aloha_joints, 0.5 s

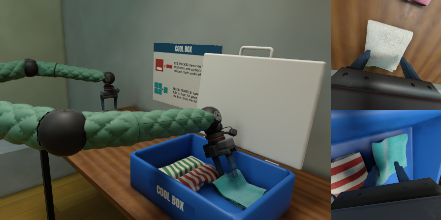R joints 111 80 -117 71 -114 84 1, 674 -999 77, -6 -49 -87, -13 -86 49, 46. L joints 96 19 -102 67 99 -82 126, 968 48 59, 0 0 -100, -98 18 0, 84. Torso joints 531. Camera -76 -1317 525, 74 61 -27, 64 -77 3
[1.683, 0.340, -1.787, 1.174, 1.736, -1.434, 2.206, 0.76, 1.931, 1.398, -2.040, 1.242, -1.997, 1.464, 0.023, 0.42, 0.531]

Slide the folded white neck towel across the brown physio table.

[1.683, 0.340, -1.788, 1.174, 1.735, -1.434, 2.207, 0.76, 1.968, 1.403, -1.989, 1.250, -1.942, 1.543, -0.020, 0.47, 0.531]
